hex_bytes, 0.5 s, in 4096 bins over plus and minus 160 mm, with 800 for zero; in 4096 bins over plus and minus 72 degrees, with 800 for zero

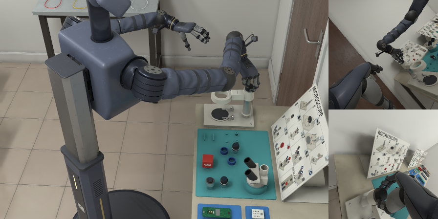R 344 1287 1593, 1 100 0, 55 0 -83, 28, tips 14 25 124, 24 67 125, 6 68 125, -10 43 56, -22 42 51. L 123 1225 1835, 57 76 -31, -64 65 42, 96, tips 15 12 123, 21 -106 124, 4 -106 125, -13 -107 122, -28 -104 102. Base. Camera 2255, -2 66 75, 100 3 0

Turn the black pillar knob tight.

80080B8027FE803813DCE7F27D081A7FE80E8007FA81C80B800800800800800800800800800800800800000800800800800800800800800800800800800800800800800800800
